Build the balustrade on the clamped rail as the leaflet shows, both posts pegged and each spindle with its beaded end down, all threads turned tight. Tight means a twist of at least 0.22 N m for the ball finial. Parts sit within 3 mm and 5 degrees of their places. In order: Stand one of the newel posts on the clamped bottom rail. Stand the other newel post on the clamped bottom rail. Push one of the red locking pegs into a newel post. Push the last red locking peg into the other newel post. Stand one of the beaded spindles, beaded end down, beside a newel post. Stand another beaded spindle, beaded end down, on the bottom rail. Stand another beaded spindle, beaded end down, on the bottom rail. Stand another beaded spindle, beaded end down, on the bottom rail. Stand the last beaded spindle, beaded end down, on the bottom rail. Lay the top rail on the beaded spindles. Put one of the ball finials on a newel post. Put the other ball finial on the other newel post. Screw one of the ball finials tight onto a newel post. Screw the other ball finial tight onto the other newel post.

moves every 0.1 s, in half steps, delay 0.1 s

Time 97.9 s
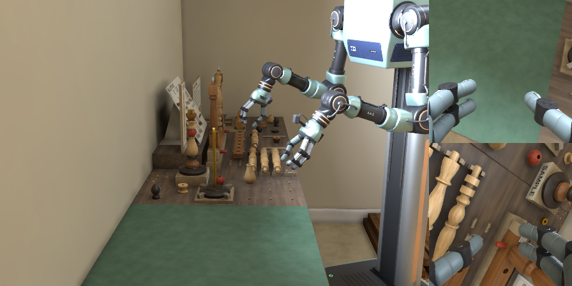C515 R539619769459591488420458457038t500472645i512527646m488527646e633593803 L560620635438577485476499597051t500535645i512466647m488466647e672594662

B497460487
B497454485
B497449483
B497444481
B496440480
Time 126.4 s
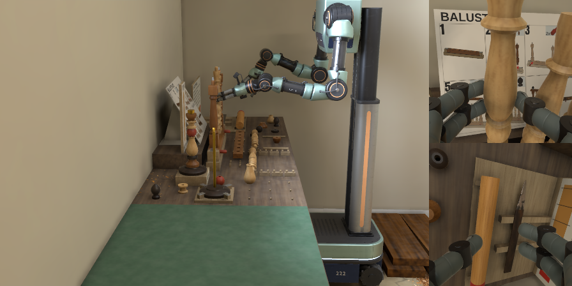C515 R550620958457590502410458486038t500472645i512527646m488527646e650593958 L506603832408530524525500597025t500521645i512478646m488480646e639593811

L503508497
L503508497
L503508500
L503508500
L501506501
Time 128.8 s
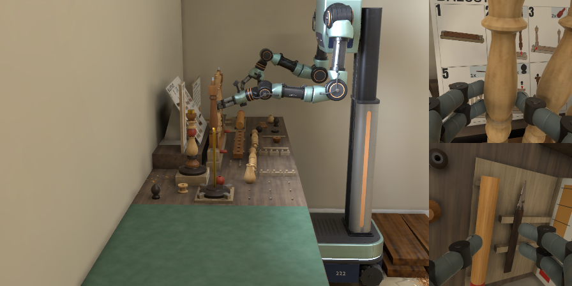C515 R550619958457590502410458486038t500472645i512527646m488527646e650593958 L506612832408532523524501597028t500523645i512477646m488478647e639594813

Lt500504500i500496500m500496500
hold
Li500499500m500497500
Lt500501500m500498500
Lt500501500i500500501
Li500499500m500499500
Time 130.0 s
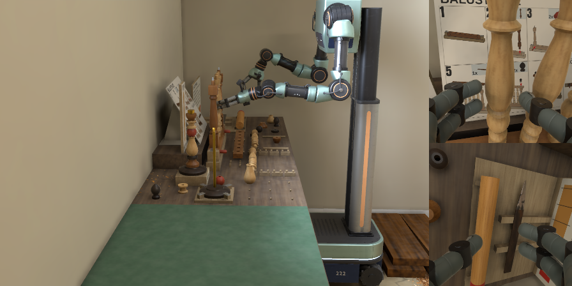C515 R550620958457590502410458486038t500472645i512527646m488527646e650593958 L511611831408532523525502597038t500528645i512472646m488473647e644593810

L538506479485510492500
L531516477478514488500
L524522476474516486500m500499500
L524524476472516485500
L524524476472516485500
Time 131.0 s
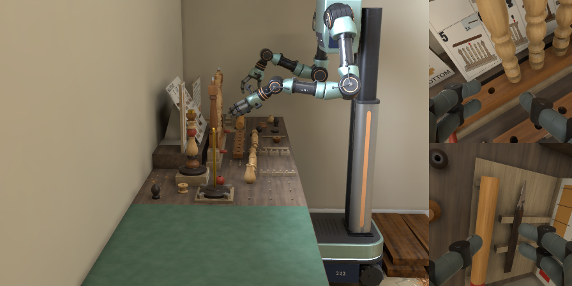C515 R550619958457590502410458486038t500472645i512527646m488527646e649593958 L527622818426562525553532579040t500529645i512471646m488472647e649587791

L522524477471518483500
L522524477472516485500
L524526476472516485500
L524526476472516485500
L522526477472518485500
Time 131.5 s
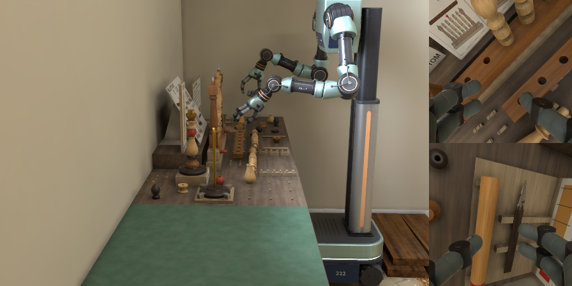C515 R550619958457590502410458486038t500472645i512527646m488527646e649593958 L533629812439578517569541559040t500529645i512471646m488472647e647586788

L524526478471518483500
L524528478471516483500
L521528478472516485500
L521528478471518486500
L522528477471518486500
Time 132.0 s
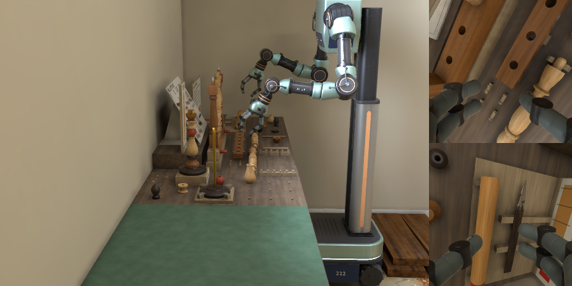C515 R550619958457590502410458486038t500472645i512527646m488527646e649593958 L539638805453588503583543535040t500529645i512471646m488472647e645588791

L524532478472516485500
L521530478472516485500
L519530480472516485500
L519532480472516485500
L519532480474516486500
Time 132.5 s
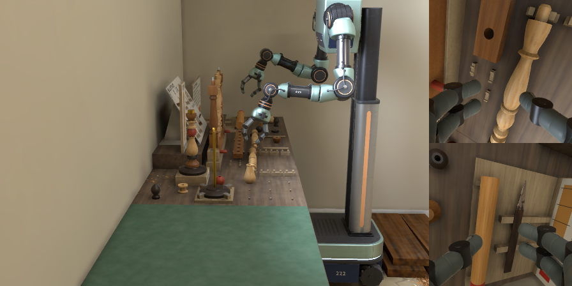C515 R550619958457590502410458486038t500472645i512527646m488527646e649593958 L544647798465593486593536510040t500529645i512471646m488472647e644590798

L516526482476514489500
L512520486482510492500
L509512492489506494500
L506504497
hold
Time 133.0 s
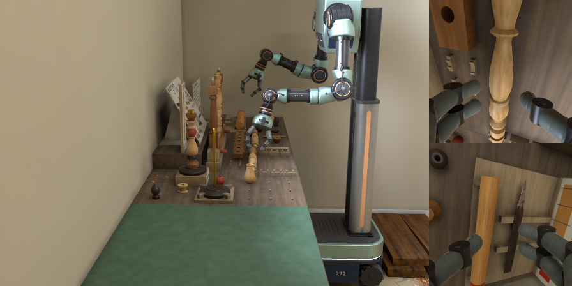C515 R550619958457590502410458486038t500472645i512527646m488527646e649593958 L548653794472592472596527493040t500529645i512471646m488472647e643592804

hold
L501498499
hold
L500502497499500501500
L497508497
L495514494
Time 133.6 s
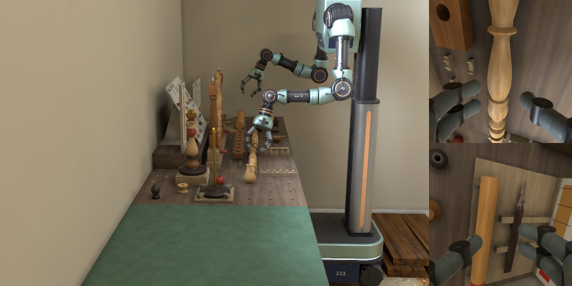C515 R550619958457590502410458486038t500472645i512527646m488527646e649593958 L548654793472592471596527493040t500529645i512471646m488472647e643592804

L492520491
L492524491
L493524493499498501500
L496522493
L496520493501500501500t500496500i500504500m500504500
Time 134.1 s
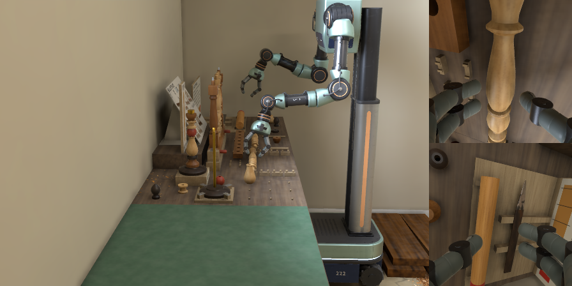C515 R550619958457590502410458486038t500472645i512527646m488527646e649593958 L545661791472591471596528493040t500529645i512471646m488472647e641592805

L495514494m500505500
L497508497t500496500i500505500m500505500
L501504499t500496500i500505500m500505500
Lt500496500i500504500m500505500
Lt500501500i500505500m500505500
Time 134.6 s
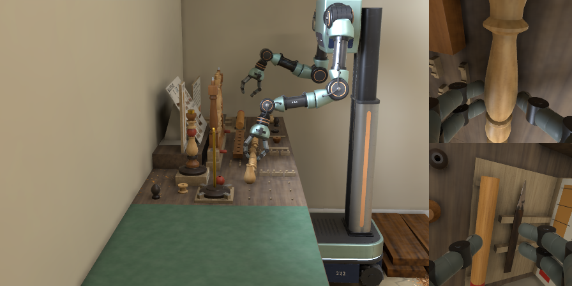C515 R550619958457590502410458486038t500472645i512527646m488527646e650593958 L544664790471591471596528493030t500524645i512477647m488478647e639592805

Lt500501500i500499500m500502500
Lt500490497i500507498m500507498
Lt500480493i500514495m500514495
Lt500474489i500520493m500520492
Li500520493
L501496501i500520493m500520492
R503498500497504500500 L501490501
R503498500496510501500 L501484501
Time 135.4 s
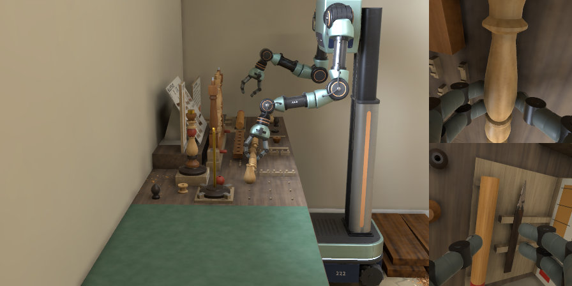C515 R550619958457590502410458486038t500472645i512527646m488527646e650593958 L545664790471591471596528493025t500522645i512478646m488480646e639592805

R501498501493518501500 L499472501501498501500
R503498500489524499500 L497460503506496503500
R503498500486530499500 L491452505514494506500
R501498499484532501500 L485450508521490508500
R501498499484532501500 L483448511525488510500
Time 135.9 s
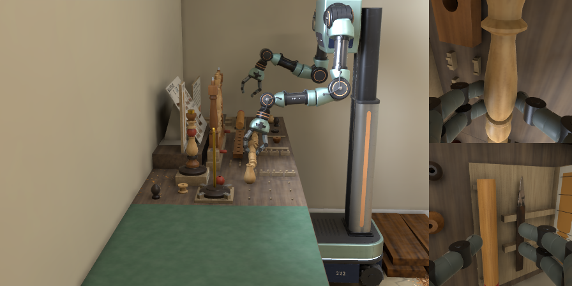C515 R550619958458591502410458507038t500472645i512527646m488527646e649593958 L543656791470592475595531497025t500522645i512478646m488480646e640591801

R501498501484534501500 L478446512528486513500
R501498501484534501500 L481446512531486513500
R501498501484534501500 L481444512531486513500
R503498500484534501500 L481442512531486513500
R503498500484534501500 L481442515531484513500
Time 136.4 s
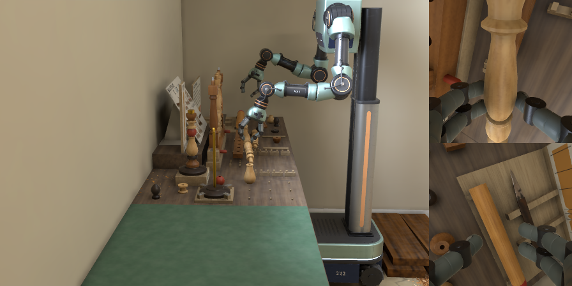C515 R550619958458591502418461541038t500472645i512527646m488527646e649593958 L538642795462592496590538519025t500522645i512478646m488480646e639586789

R503496500484534501500 L481444515529484511500
R501496501484532501500 L481444515528486513500
R501498501484534501500 L481442515529486514500
R503500500484534501500 L481444515531486513500
R503498500483534502500 L478444515531486513500
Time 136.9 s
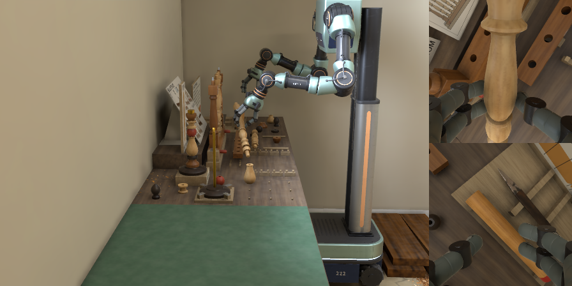C515 R550619958458591502436468570038t500472645i512527646m488527646e649593957 L531627799451586514582540542025t500522645i512478646m488480646e639580778

R501498501484534501500 L478448515529484514500
R501498501483532499500 L479452516529484514500
R503498500483532499500 L478452517529486514500
R501498501484534501500 L477456519529486514500
R501498501484534501500 L475460520529486514500
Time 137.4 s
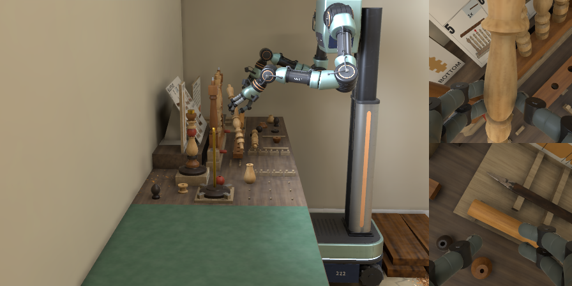C515 R550619958458591502462481591038t500472645i512527646m488527646e649593958 L525613804438573529569533564025t500522645i512478646m488480646e639573770

R503498500484534501500 L475464520529486514500
R503498500484534501500 L472468520531484513500
R501498501484530501500 L471474521529484514500
R501498501487526501500 L469478523529486514500
R501498501492520500500 L468484524529486514500
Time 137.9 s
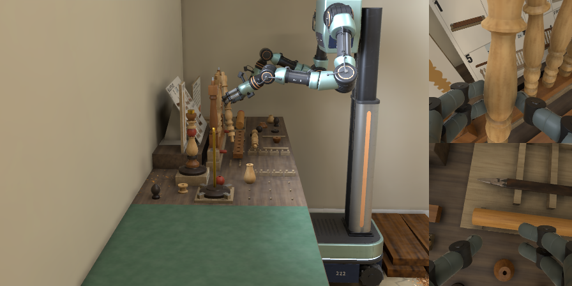C515 R550619958458591502493495600038t500472645i512527646m488527646e649593958 L516604809425555538556520581025t500522645i512478646m488480646e638575772

R503498500494514500500 L465490524529486514500
L466496523526486514500
L471500521524488511500
L479500516518492508500
L488498511511494506500
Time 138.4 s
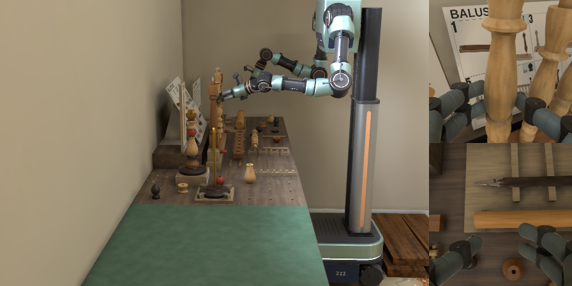C515 R550619958458591502504500600038t500472645i512527646m488527646e649593957 L507602815415536540543503590025t500522645i512478646m488480646e635583784

L497500506
L501498501
hold
hold
L501498501
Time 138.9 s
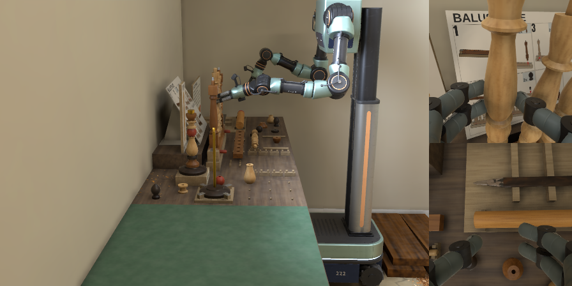C515 R550619958458591502504500600038t500472645i512527646m488527646e649593957 L505602817413531539541500591025t500522645i512478646m488480646e635585787

L503500500
L501502499
L503504497
L503506497
L503508497
L503508500
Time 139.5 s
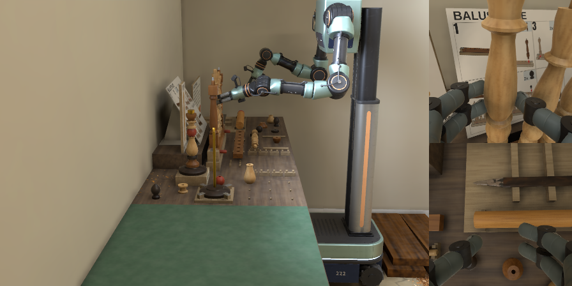C515 R550619958458591502504500600038t500472645i512527646m488527646e649593957 L505604816413531539541500591025t500522645i512478646m488480646e635585787

L503506500
L503506500
L501508501
L503508503
L503506503
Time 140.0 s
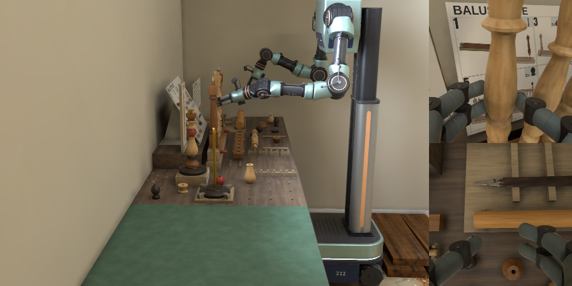C515 R550619958458591502504500600038t500472645i512527646m488527646e649593957 L505606816413531539541500591025t500522645i512478646m488480646e635585788

L504508502499500501500
L501508501
L501508501
L501506501
L504506502
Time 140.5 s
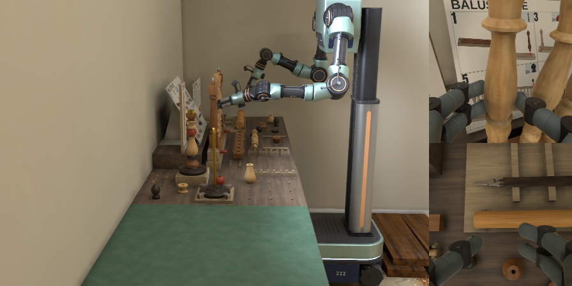C515 R550619958458591502504500600038t500472645i512527646m488527646e649593957 L505609816413531539541501591025t500522645i512478646m488480646e635586790

L504506502
L501506501
L501506501497500500500
L501504501
hold
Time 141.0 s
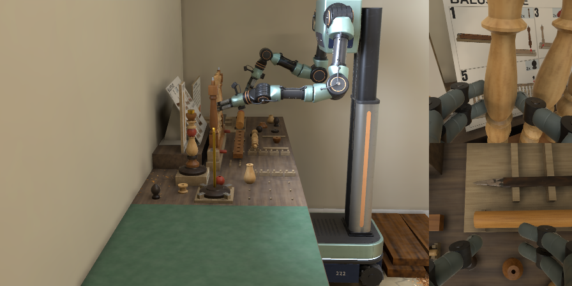C515 R550619958458591502504500600038t500472645i512527646m488527646e649593957 L505612816413532539541501591025t500522645i512478646m488480646e635587791

hold
hold
L503498500
hold
L503500500
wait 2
Lt500488496i500511497m500510497
L503500500t500501500i500501500m500501500
Lt500501500i500499500m500499500
Lt500502500i500497500m500497500
Lt500503500i500496500m500496500
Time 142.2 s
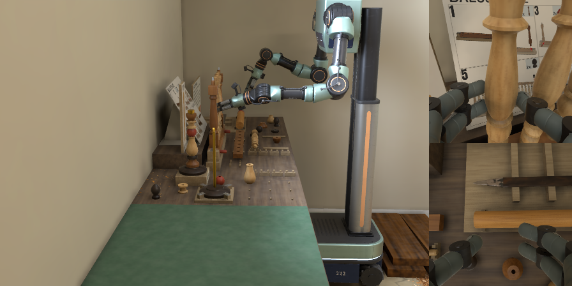C515 R550619958458591502504500600038t500472645i512527646m488527646e649593957 L505612816413532538541502591028t500524645i512477647m488480647e635587791

Lm500496500
Li500498500
Lm500497500
Lt500501500
Lt500501500m500498500
L504496499t500501500
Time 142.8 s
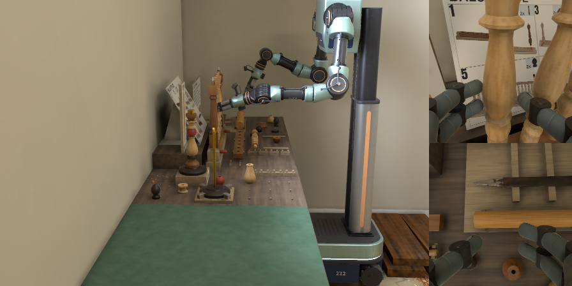C515 R550619958458591502504500600038t500472645i512527646m488527646e649593957 L505612816413532538541502591036t500527645i512473647m488474647e635587791

L509494498
L520492492
L532488487t500501500
L542486483500498497500
L549488485499496490500
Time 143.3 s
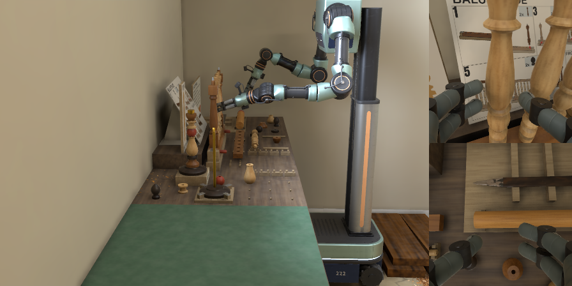C515 R550619958458591502504500600038t500472645i512527646m488527646e649593957 L510611814413532538541502591038t500528645i512473647m488473647e638585787

L549492488498494483500
L543500493495490477500
L537506496494486473500
L536510497493484469500
L536510497494484467500
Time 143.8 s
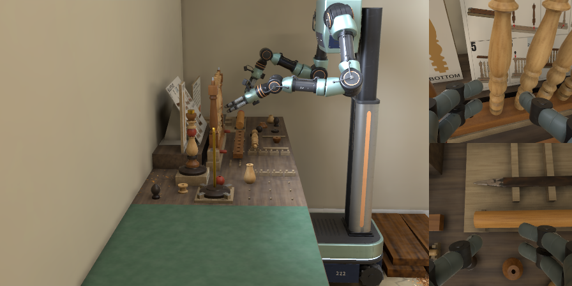C515 R550619958458591502504500600038t500472645i512527646m488527646e649593957 L521611811419550529532498595038t500529645i512473647m488473647e647580779

L537512496494484467500
L537512496493484466500
L534510496493486466500
L533510497493486466500
L534510499493486469500
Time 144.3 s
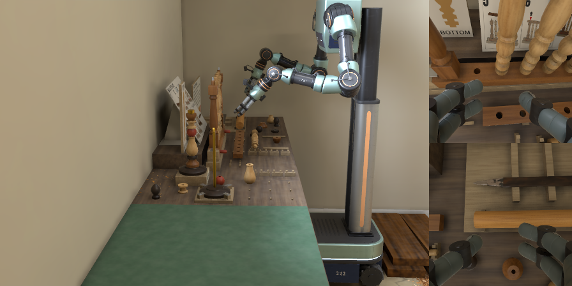C515 R550619958458591502504500600038t500472645i512527646m488527646e649593957 L531615809435575514517497598038t500529645i512473647m488473647e645582780

L536510497493486469500
L533510497494486470500
L526508498494488476500
L517504498496492484500
L510500499499496490500
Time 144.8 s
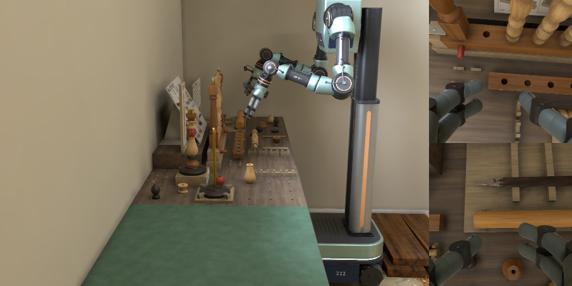C515 R550619958458591502504500600038t500472645i512527646m488527646e649593957 L539619808455589502505500600038t500529645i512473647m488473647e640586788

L506500500
hold
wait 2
B500502500
B500507500
B500514500
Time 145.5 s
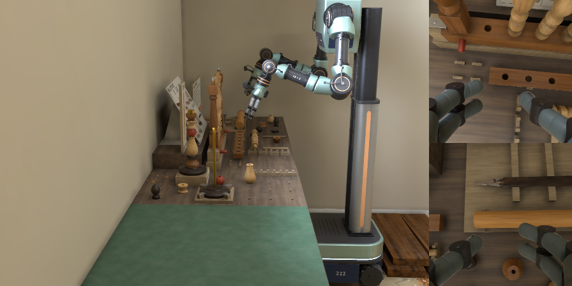C515 R550619958458591502504500600038t500472645i512527646m488527646e649593957 L540619808458591502503500600038t500529645i512473647m488473647e639586789

B500522500
B500529500
B500536500
B500543500
B500549500
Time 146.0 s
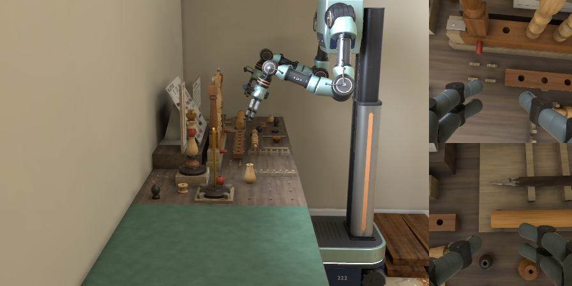C515 R549619945458591502504500600038t500472645i512527646m488527646e648593944 L539619795458591502503500600038t500529645i512473647m488473647e638586776

B500555500
B500559500
B500562500
B500567500
B500569499
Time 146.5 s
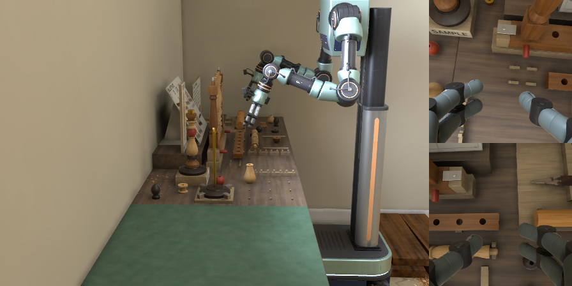C515 R547619915458591502504500600038t500472645i512527646m488527646e646593914 L537619765458591502503500600038t500529645i512473647m488473647e636586746

B501571500
B501570500
B500572500
B500570500
B500570500
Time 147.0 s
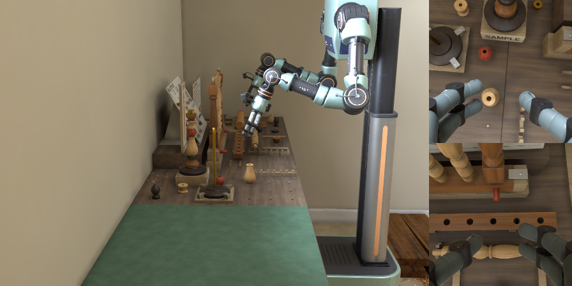C515 R544619876458591502504499600038t500472645i512527646m488527646e643593875 L534619727458591502504499600038t500529645i512473647m488473647e633586708

B500567500
B500563500
B500559500
B500555500
B500551500
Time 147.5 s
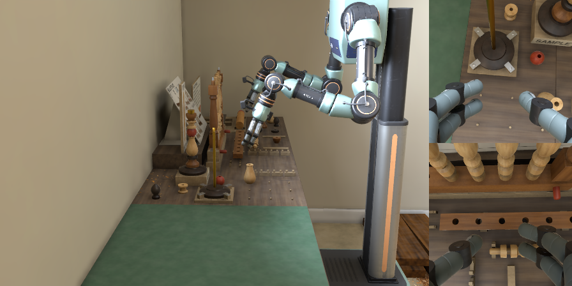C515 R541619840458591502504499600038t500472645i512527646m488527646e640593840 L531619690458591502504499600038t500529645i512473647m488473647e630586672

B500544500
B500537500
B500531500
B500524499
B500517500
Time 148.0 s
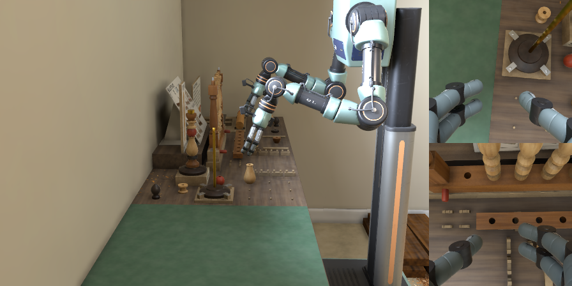C515 R540619817458591502504499600038t500472645i512527646m488527646e639593817 L530619667458591502504499600038t500529645i512473647m488473647e629587649

B500510500
hold
hold
hold
hold
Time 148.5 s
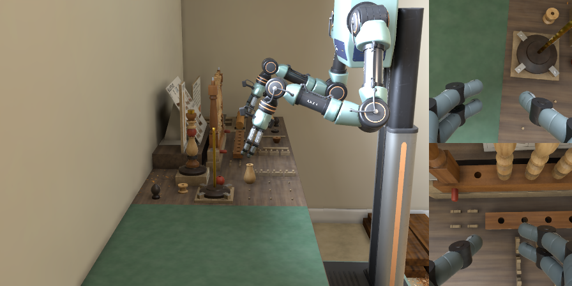C515 R540619813458591502504499600038t500472645i512527646m488527646e639593812 L529619663458591502504499600038t500529645i512473647m488473647e628587644

hold
hold
R503500506497504500500t500498500i500501500m500501500
R506506516494508500500
R511512530490514498500
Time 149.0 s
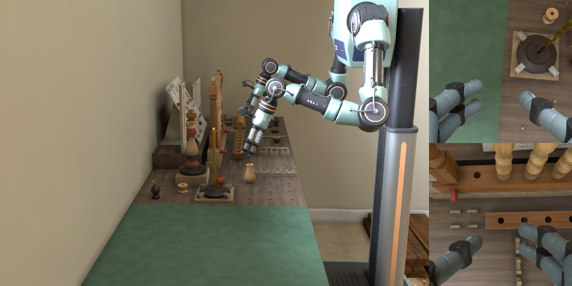C515 R540619813458591502505500600039t500472645i512527646m488527646e639593813 L529619663458591502504499600038t500529645i512473647m488473647e628586644

R514516542486520497500m500501500
R516520547482526495500
R518522552482528495500
R518522552482528495500
R519522553482530495500
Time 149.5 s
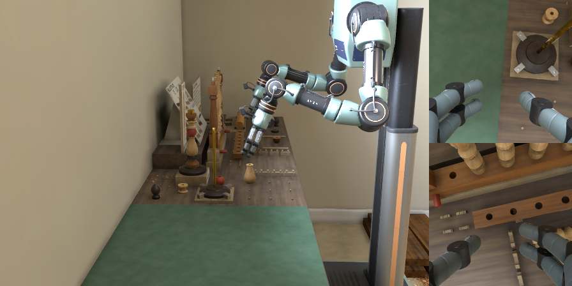C515 R543624824461592498525513596041t500470645i512528646m488528646e643588831 L529619663458591502504500600038t500529645i512473647m488473647e628586644

R517520555480530496500
R518520552480528496500
R519522553480528496500
R519522553482530495500
R517520555482530495500
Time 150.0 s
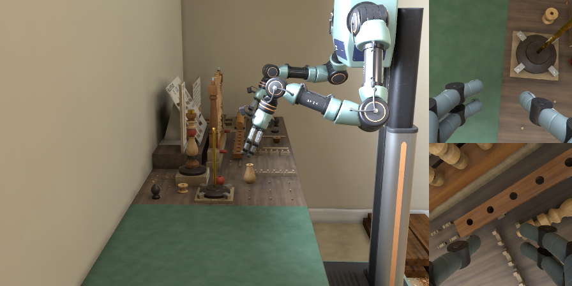C515 R548630838464593491551527582041t500470645i512528646m488528646e648576849 L529619663458591502504500600038t500529645i512473647m488473647e628586644

R518522552482528495500
R518522552480528496500
R518522552480530496500
R516522553482528495500
R516524553482528495500
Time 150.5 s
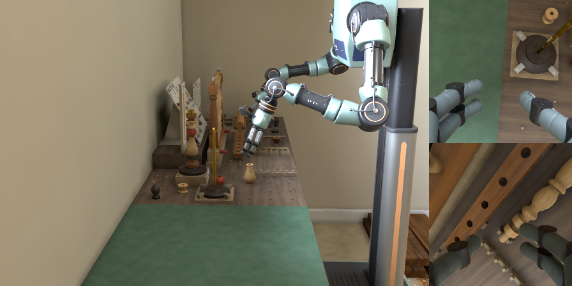C515 R552637852464592484572538559041t500470645i512528646m488528646e651566858 L529619663458591502504500600038t500529645i512473647m488473647e628586644

R516524550483528496500
R515526552482530495500
R513528553480530496500
R513528553480530496500
R513528550483528496500
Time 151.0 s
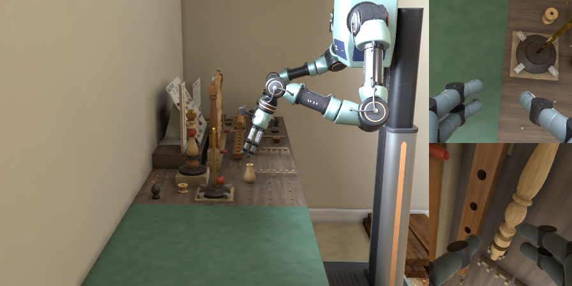C515 R556644867463590478586542529041t500470645i512528646m488528646e649564860 L529619663458591502504500600038t500529645i512473647m488473647e628586644

R512530551483528496500
R509530549483526496500
R508526541486524497500
R507518529489518497500
R505510520493510498500
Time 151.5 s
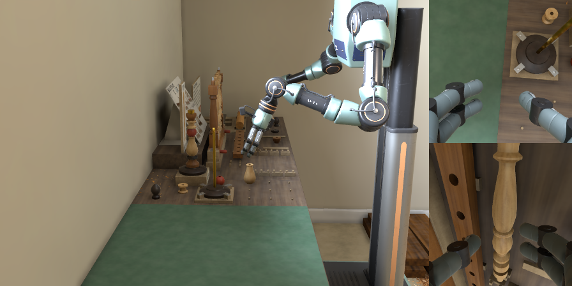C515 R558652880460587473591542499041t500470645i512528646m488528646e643567858 L529619663458591502504500600038t500529645i512473647m488473647e628586644

hold
R503500500500502500500
hold
hold
hold
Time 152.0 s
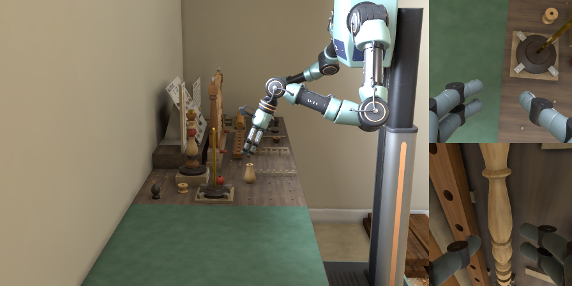C515 R559654883459587472591541493041t500470645i512528646m488528646e640568858 L529619663458591502504500600038t500529645i512473647m488473647e628586644

hold
hold
R500496497
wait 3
R501502499
R499508499
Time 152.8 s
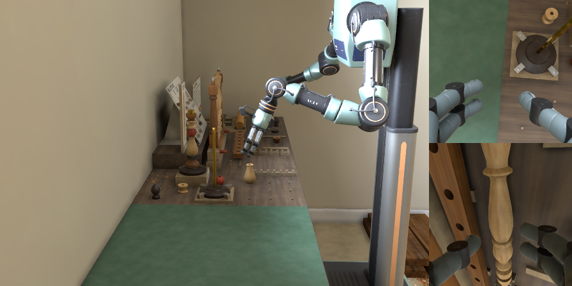C515 R559654883459587472591541493041t500470645i512528646m488528646e641568858 L529619663458591502504500600038t500529645i512473647m488473647e628586644

R495516494501500499500
R493520493
R490522492
R490522492501500501500
R490522492
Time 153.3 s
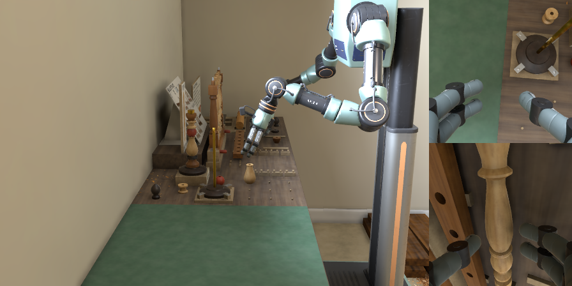C515 R557660882460587472591540494041t500470645i512528646m488528646e636571855 L529619663458591502504500600038t500529645i512473647m488473647e628586644

R493518493t500503500i500496500m500496500
R495514491t500504500
R497508494t500504500i500496500m500495500
Rt500504500i500496500m500496500
Rt500504500i500496500m500496500
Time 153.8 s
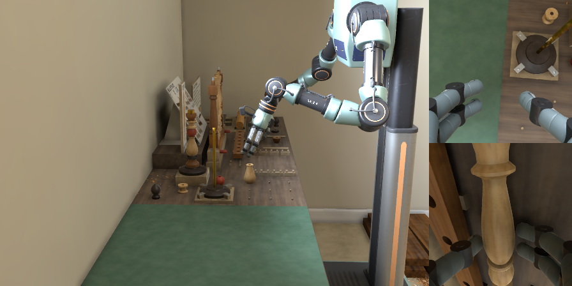C515 R555664880459587472591541494034t500474645i512524646m488524646e631573851 L529619663458591502504500600038t500529645i512473647m488473647e628586644

Rt500499500i500496500m500496500
R501498499i500496500m500496500
Ri500501500m500496500
Rm500496500
Rm500495500
Rt500508498i500493498m500494498
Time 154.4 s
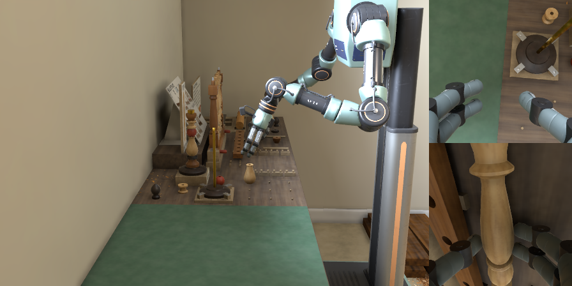C515 R555664880459587472591541494031t500473645i512522647m488519647e631573851 L529619663458591502504500600038t500529645i512473647m488473647e628586644

Rt500513496i500489497m500492497
hold
Rt500513497i500491498m500491497
Rt500515496i500489497m500489496
Rt500517494i500487496m500487495
hold
Rt500518494i500486496m500486495
